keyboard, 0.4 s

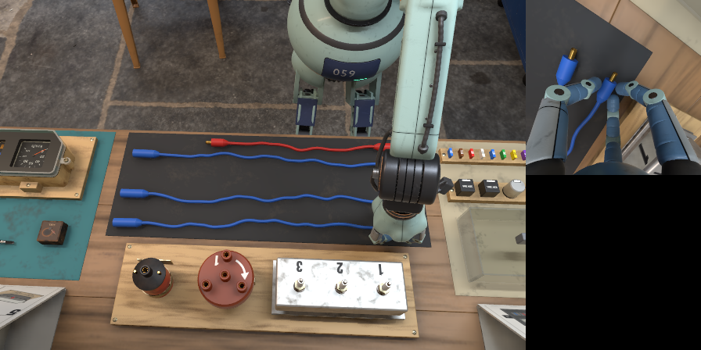R 244 756 269, 19 98 2, -5 3 -100, 18, tips 0 -27 148, 11 6 147, -11 6 146. Base. Camera 772, -1 89 46, 100 1 0

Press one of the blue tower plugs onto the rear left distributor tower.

> f1 s1 x15 thumb 0 11 0 middle 2 0 1
